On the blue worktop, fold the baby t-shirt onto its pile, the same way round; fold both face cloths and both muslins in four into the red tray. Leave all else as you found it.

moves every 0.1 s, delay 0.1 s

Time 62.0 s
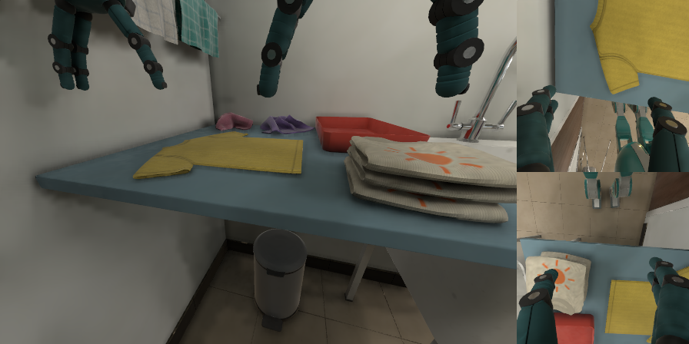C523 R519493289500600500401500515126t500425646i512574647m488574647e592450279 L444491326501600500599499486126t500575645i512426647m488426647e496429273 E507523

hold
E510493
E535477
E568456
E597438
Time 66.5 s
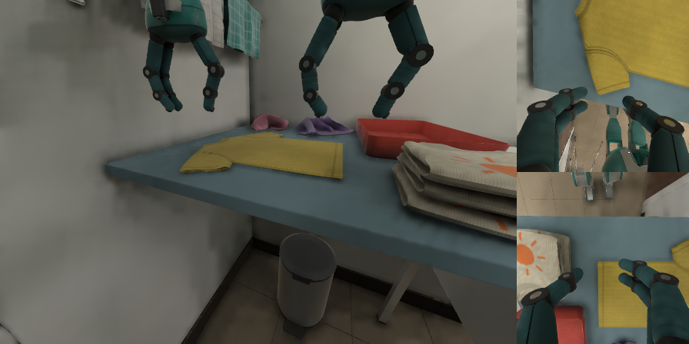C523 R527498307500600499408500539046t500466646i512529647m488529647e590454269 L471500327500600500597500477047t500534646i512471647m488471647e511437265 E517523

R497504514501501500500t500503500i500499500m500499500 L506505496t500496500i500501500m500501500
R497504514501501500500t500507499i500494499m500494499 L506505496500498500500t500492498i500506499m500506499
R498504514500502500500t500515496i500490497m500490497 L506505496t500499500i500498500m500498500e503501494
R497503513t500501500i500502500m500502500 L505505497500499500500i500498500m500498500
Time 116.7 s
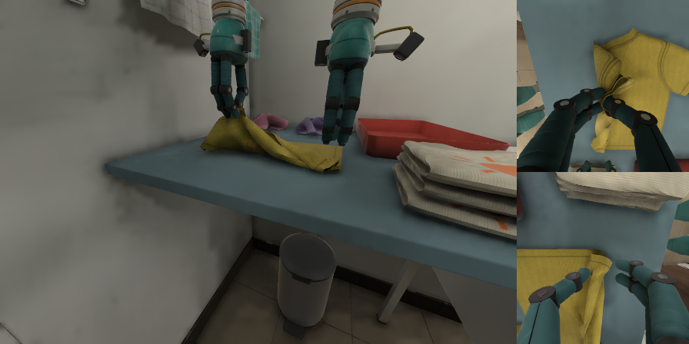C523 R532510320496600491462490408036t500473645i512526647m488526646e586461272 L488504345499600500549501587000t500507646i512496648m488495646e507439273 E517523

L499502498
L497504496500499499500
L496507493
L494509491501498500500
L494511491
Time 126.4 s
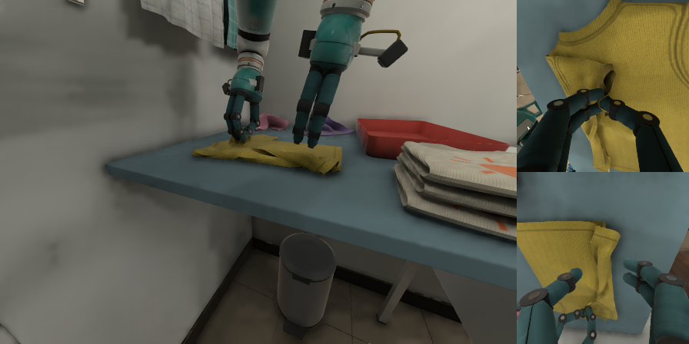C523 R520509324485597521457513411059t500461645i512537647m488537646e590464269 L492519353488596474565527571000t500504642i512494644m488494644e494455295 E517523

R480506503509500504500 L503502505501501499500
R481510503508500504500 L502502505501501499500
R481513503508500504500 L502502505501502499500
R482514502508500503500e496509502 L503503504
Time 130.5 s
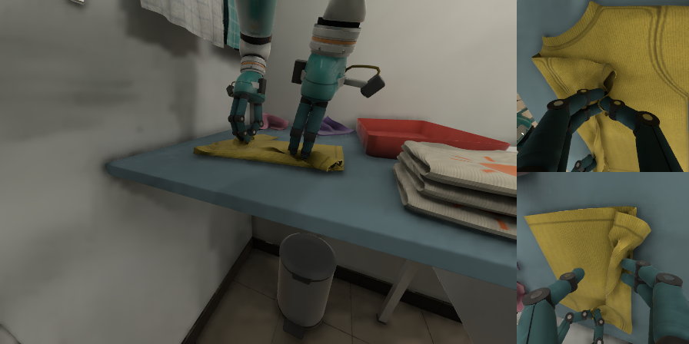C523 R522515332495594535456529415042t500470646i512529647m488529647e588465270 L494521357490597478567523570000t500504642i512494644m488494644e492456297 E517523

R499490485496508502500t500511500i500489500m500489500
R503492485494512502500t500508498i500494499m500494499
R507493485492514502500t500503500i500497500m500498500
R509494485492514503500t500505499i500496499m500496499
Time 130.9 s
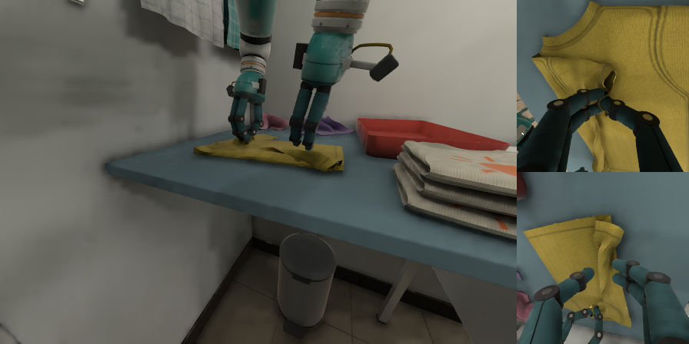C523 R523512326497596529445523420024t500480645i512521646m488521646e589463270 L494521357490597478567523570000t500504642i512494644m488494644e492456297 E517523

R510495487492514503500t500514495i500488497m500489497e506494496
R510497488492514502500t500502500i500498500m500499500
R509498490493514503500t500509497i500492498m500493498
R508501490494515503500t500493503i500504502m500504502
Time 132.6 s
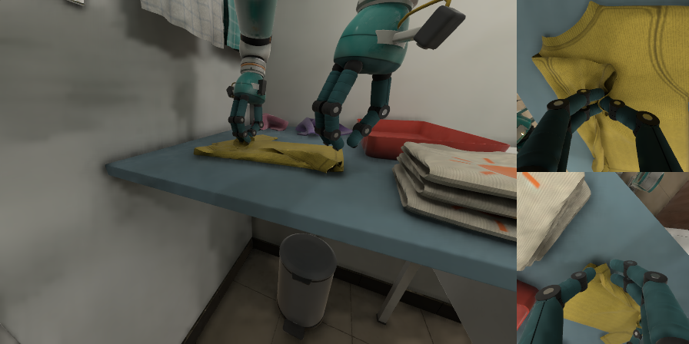C523 R532510313491599504404492474020t500481645i512518647m488518647e597464265 L494521357490597478567523570000t500504642i512494644m488494644e491456297 E517523

L504500506503500498500t500514502i500489501m500489501
L504500506504500498500t500520503i500483502m500484502
L503500505504500498500t500521504i500481503m500482503
L504500505504500499500t500512503i500489502m500489502
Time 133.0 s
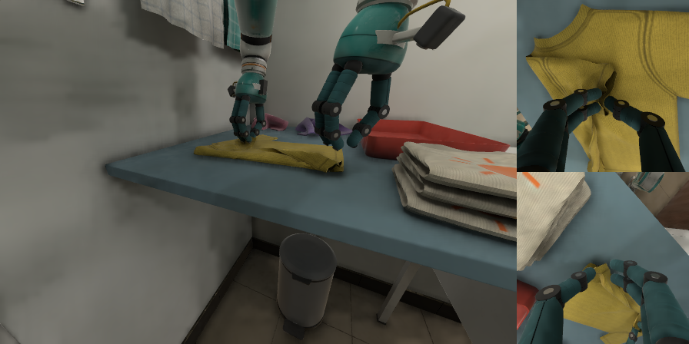C523 R532510313491599504404492474020t500481645i512518647m488518647e597464265 L496521360492598483568517571017t500518644i512483645m488484645e492456296 E517523

L504501505504500499500t500504501i500496501m500496501
L504502505504500498500
L504501505504500498500t500499500i500501500
L505500506504501498500e503504498
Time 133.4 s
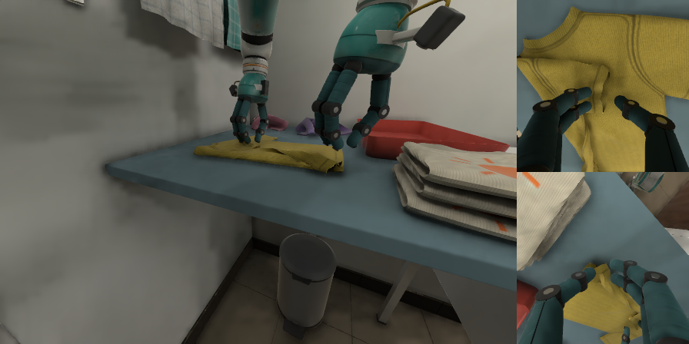C523 R532510313491599504404492474020t500481645i512518647m488518647e597464265 L497522362495599489568512572032t500525646i512476647m488477647e493456295 E517523

L505500507504501498500t500499500
L505500507504500498500
L505499507504500499500
L505499507503500499500
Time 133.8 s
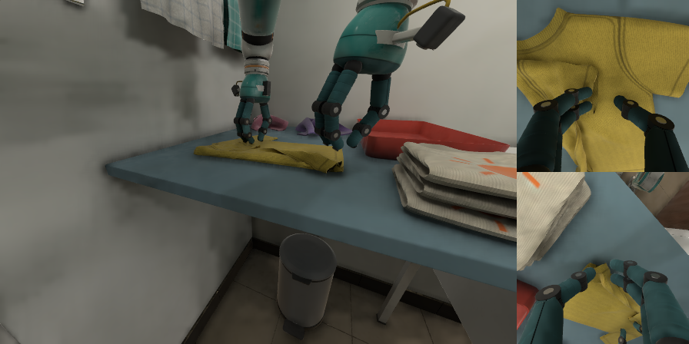C523 R532510313491599504404492474020t500481645i512518647m488518647e596464265 L499522365497600494569506572031t500524646i512477647m488477647e494457294 E517523

L503501504502500499500
hold
L500500500
hold
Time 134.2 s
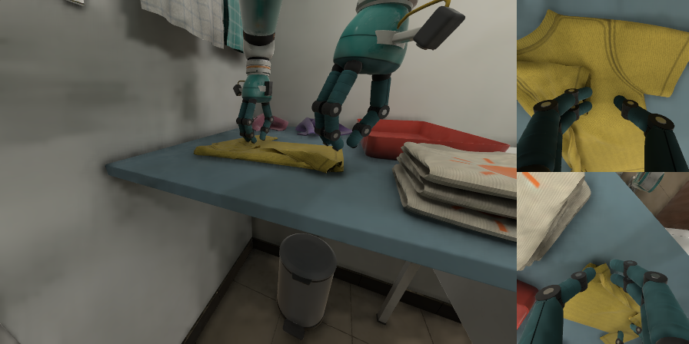C523 R532510313491599504404492474020t500481645i512518647m488518647e596464265 L501522367498600497569503572030t500524646i512477647m488477647e494457294 E517523

R501500500t500499500i500501500m500501500 Lt500496500i500504500m500504500
R502500503500497499500 L500499501t500493498i500506498m500506498
R502499506500493499500 L501497502t500497500i500503500m500504500
R503497511500488499500 L501495503501501500500t500492497i500507498m500507498
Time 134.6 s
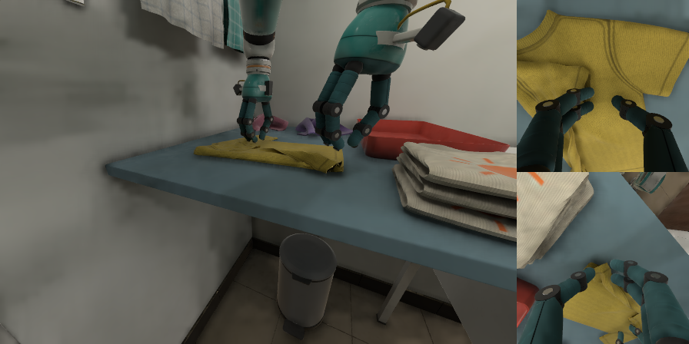C523 R533510314492600504405493471021t500480645i512519647m488519647e596464265 L501521367498600497569503572022t500520645i512481646m488481646e494457295 E517523

R504496514500485498500 L500494503501502499500t500501501i500499501m500499501
R505496515501484497500 L500493503501502499500i500499501m500499501
R505497516501484497500 L500492502501502499500
R505497516500484498500 L500491502501502500500i500499500m500499500
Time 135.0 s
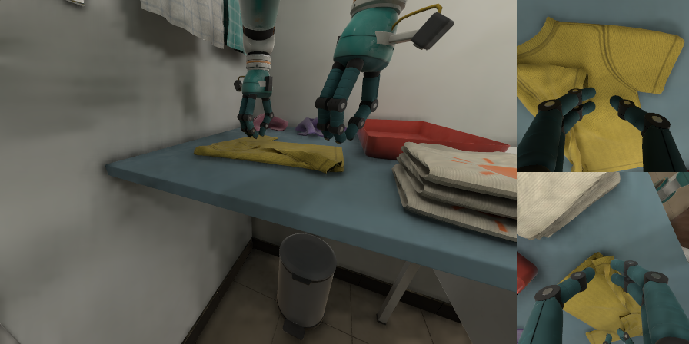C523 R535509321494600503415496448022t500480645i512519647m488519647e592463268 L501518368500600499571501570021t500520645i512481647m488481647e493456295 E517523

R505497516500483498500 L500491502501502500500
R505498516501483498500 L499491501501503500500
R505498516501484498500 L499491501500505500500
R505498516500484497500 L499490501500506500500
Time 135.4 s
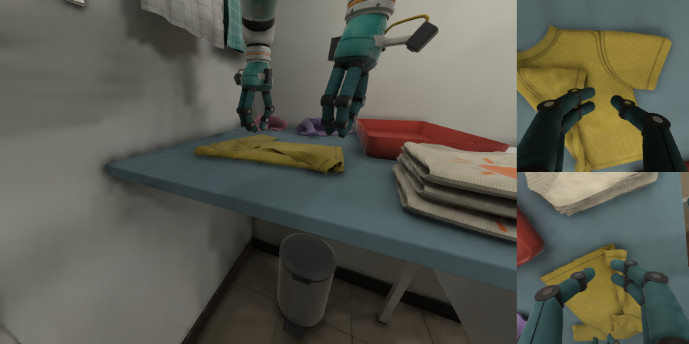C523 R537508327496600502430498428022t500480645i512519647m488519647e588461270 L501514369500600500575500567022t500520646i512481646m488481646e493454295 E517523

R506498516500484497500 L498488501500506500500
R505498516500484498500 L497487501500506500500
R505498516500484498500 L497488501500505500500
R504499513500487498500 L498491501500504500500
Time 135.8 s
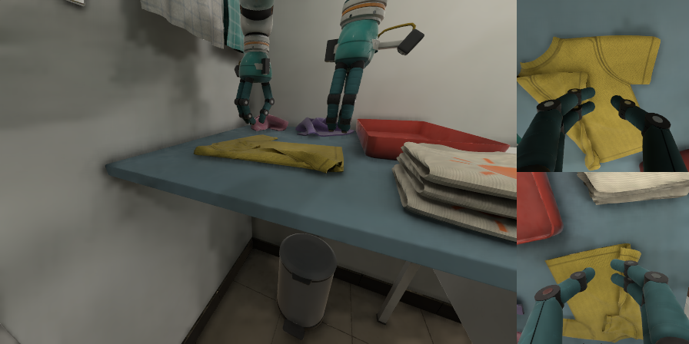C523 R539507333498600500447499415022t500480645i512519647m488519647e584460272 L500509369500600500580500561022t500520646i512481646m488481646e492452295 E517523

R503499509500491499500 L498493501500503500500
R502500505500495499500 L499496500
L500498500
hold
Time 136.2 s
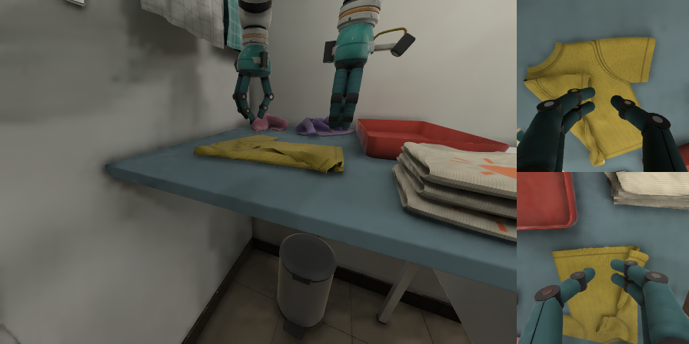C523 R541507337500600500458500409022t500480645i512519647m488519647e580459274 L499507370500600500582500558022t500520646i512481646m488481646e492450295 E517523

hold
B501500500
B509499500
B524497500
B539495500
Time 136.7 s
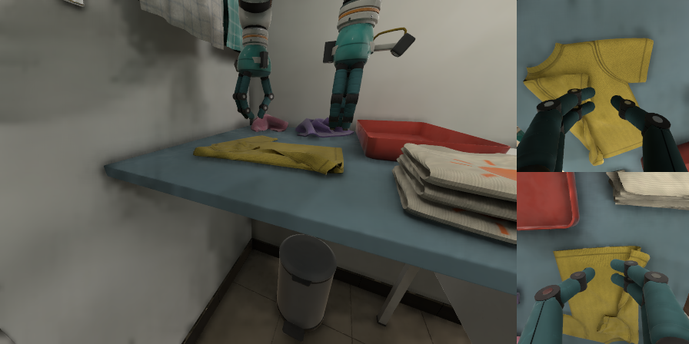C522 R541506337501600501457501409022t500480645i512519647m488519647e581460275 L499506370500600501582499558022t500520646i512481646m488481646e492451297 E517523

B547494500
L501503503499501500500 B545494500
B535495500
B519497500
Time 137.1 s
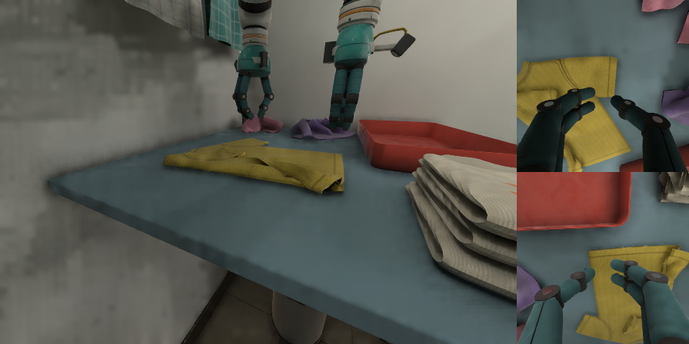C523 R541507337500600500457500410022t500480645i512519647m488519647e579459271 L499507370500600500582500557022t500520646i512481646m488481646e490450293 E517523

hold
hold
hold
hold
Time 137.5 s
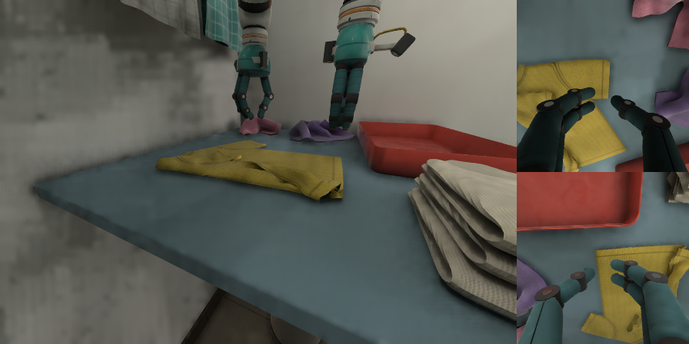C523 R541506337500600500457500410022t500480645i512519647m488519647e580459274 L499507370500600500582500557022t500520646i512481646m488481646e492450296 E517523

hold
hold
hold
hold
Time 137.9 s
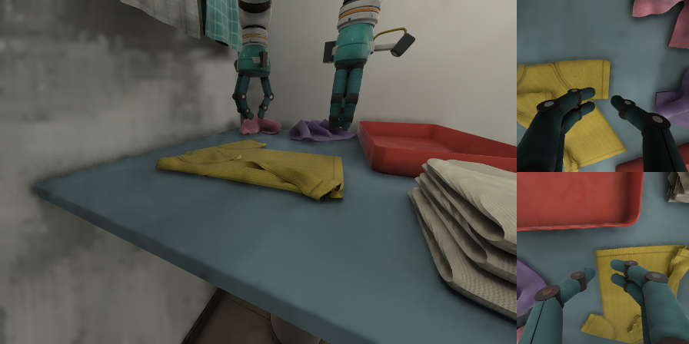C523 R541507337500600500457500410022t500480645i512519647m488519647e580459274 L499507370500600500582500557022t500520646i512481646m488481646e492450296 E517523

hold
hold
R500503500 L499503501
R499506501500499500500 L498507501
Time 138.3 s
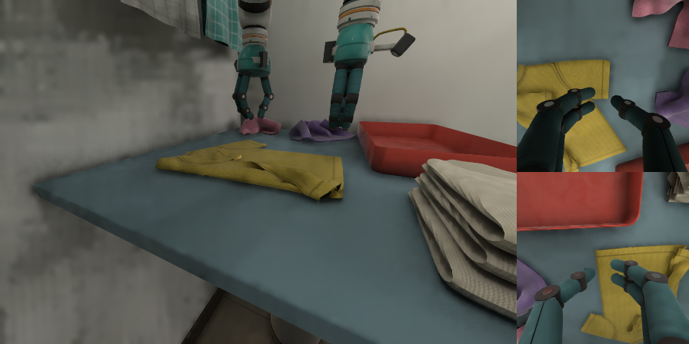C523 R541507337500600500457500410022t500480645i512519647m488519647e580460274 L499507370500600500582500557022t500520646i512481646m488481646e491451296 E517523

R498511501 L497512502
R498514502500499500500 L497516503500499500500
R499515502500498500500 L497517503
R499515501 L497517502
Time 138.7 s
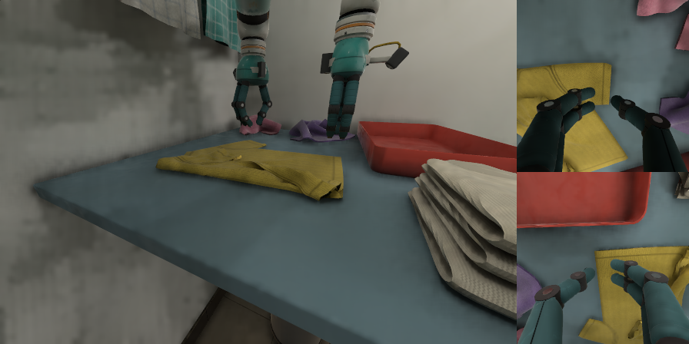C523 R540512337500600500459500409022t500480645i512519647m488519647e580462274 L498513371500600500582500558022t500520646i512481646m488481646e491453296 E517523

R499515500500499500500 L498516501
R499516500 L499517501
R499516501 L499517501
R499516501 L499517501
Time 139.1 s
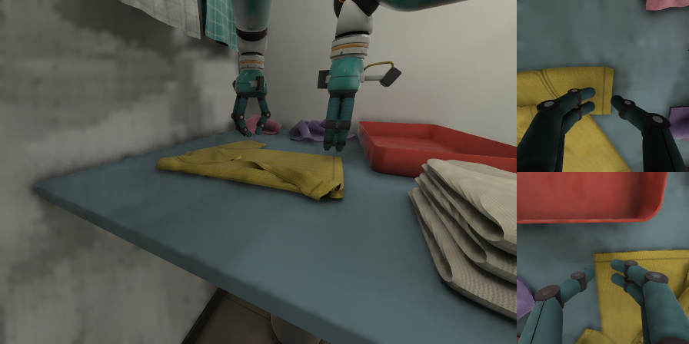C523 R540518338500600500460500408022t500480645i512519647m488519647e579465274 L497520371500600500581500558022t500520646i512481646m488481646e491457297 E517523

R500513500 L499513500
R500509500 L500509500
L500505500
hold
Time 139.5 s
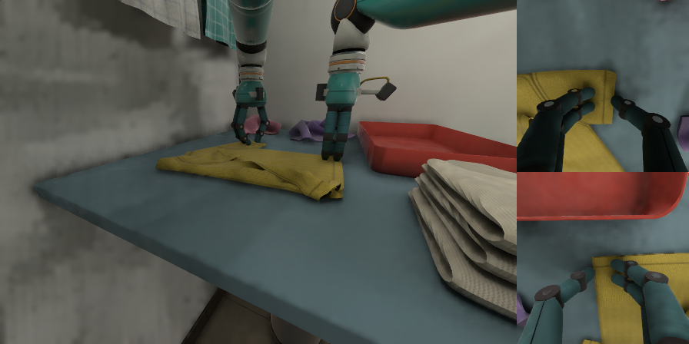C523 R540523338500600500460500408021t500480645i512519647m488519646e579468274 L497525371500600500581500558022t500520646i512481646m488481646e491460297 E517523

R500502500
hold
Ri500501500
R500501501498500501500 L501502501499500502500m500499501
R500501501496500502500 L501502501498500503500i500499501
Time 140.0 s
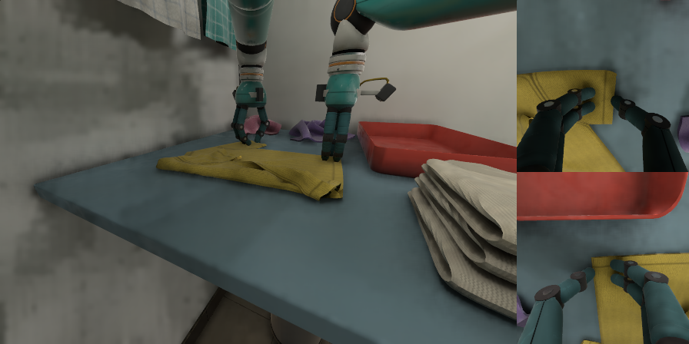C523 R540523338500600500460500408021t500480645i512518646m488519646e579469274 L497525371500600500581500558022t500520646i512481646m488481646e491460298 E517523

Rm500501501 L500502500498499502500
R500501500 L500502500
hold
Ri500502501
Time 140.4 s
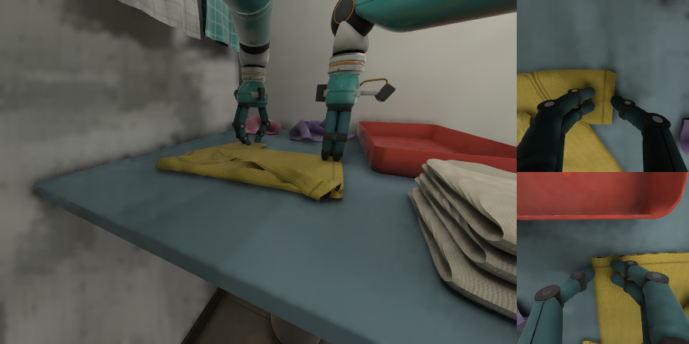C523 R540524338498600496460496408021t500480645i512518646m488518646e578469275 L497525372497600498581504559022t500520645i512481647m488481647e488461299 E517523

Rt500503500i500497500m500497500 Lt500496500i500505500m500504500
R500501499t500504500i500496500m500495500 L499502499t500495500i500506500m500505500
R499501498t500504500i500495500 L497502498t500495500m500505500
R499501498t500504500i500496500m500495500 L498502498t500495500i500506500m500505500
R500501498500500500500t500504500i500496500m500495500 L498502498t500495500i500506500m500505500
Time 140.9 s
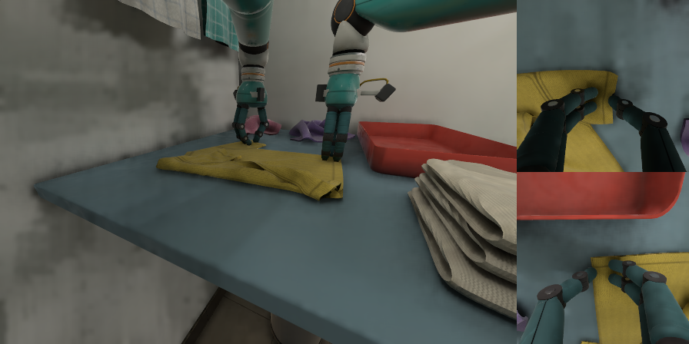C523 R539523337498600496460496408014t500483645i512515646m488515646e578469274 L497525371497600498581504559014t500516645i512485647m488485647e489461299 E517523

R499501498t500504500i500496500 L498502498t500495500m500505500
R499501497t500504500i500496500m500496500 L498502498t500495500i500506500m500505500
R499501497t500504500i500496500m500496500 L498502498t500495500i500506500m500505500
R499501498t500504500i500496500m500496500 L498502499t500495500i500505500m500505500e501496499
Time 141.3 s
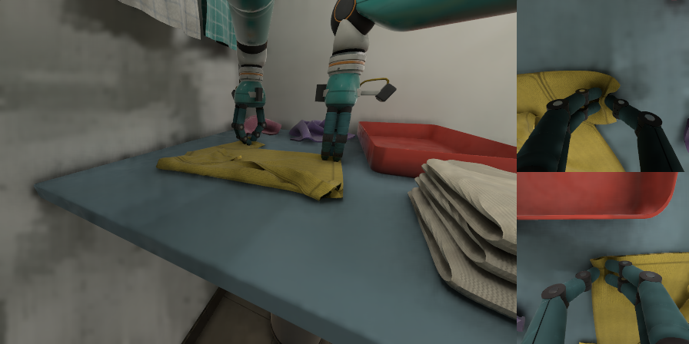C523 R539523336498600497460496408004t500488645i512510646m488509646e579469274 L495525370497600498581504559002t500510646i512492647m488491646e491461297 E517523

Rt500505500i500496500m500496500 L499502499t500494500i500506500m500505500
Rt500505500i500496500m500496500 Lt500494499i500506499m500505500
Rt500505500i500496500m500496500 Lt500498499i500506499m500505500
Rt500505500i500496501m500496501 Lt500496498i500503498m500504499
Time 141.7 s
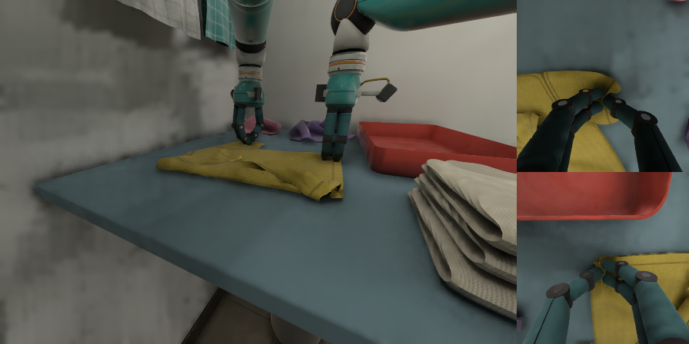C523 R538524335498600496460496408000t500492646i512506646m488506646e579469274 L495525370497600498581504559000t500509647i512494648m488494647e491460297 E517523

Rt500506499i500496500m500495500 Lt500485493i500512495m500509496
Rt500502499i500495500m500499500 Lt500474486i500519490m500517491
Rt500514493i500490495m500490495 Lt500467478i500526485m500523486
Rt500525485i500482490m500481490 Lt500468479
Rt500533478i500476485m500475485
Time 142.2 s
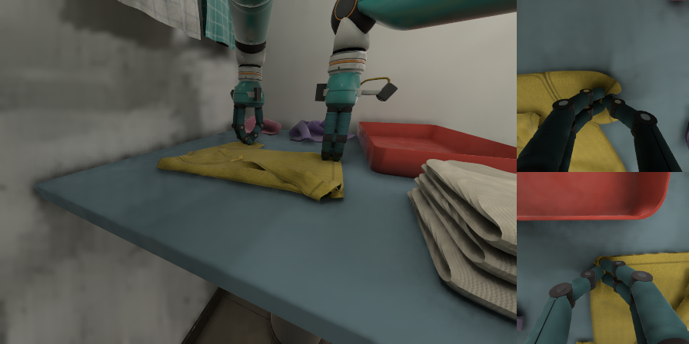C523 R538523335498600496460496408000t500493646i512504647m488504647e579469274 L495525370497600498581504559000t500507646i512495647m488496646e491460297 E517523

Rt500531479i500477486m500476486
hold
Rt500529481
hold
Ri500478487
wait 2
R500499500 L499498499500499500500
R499496499501500499500 L498493497501497499500
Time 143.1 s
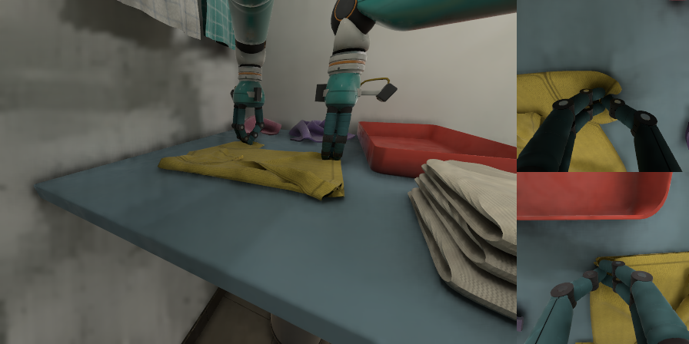C523 R538523335498600497460496408000t500496645i512503646m488503646e579469274 L495525370497600498581504559000t500507646i512495647m488497646e491460297 E517523

R499492498503500499500 L497486494502495498500
R499490496503500499500 L496481491502493497500m500521488
R499491495504500499500 L495482488503491497500
R498493495504500498500 L495484486504490497500
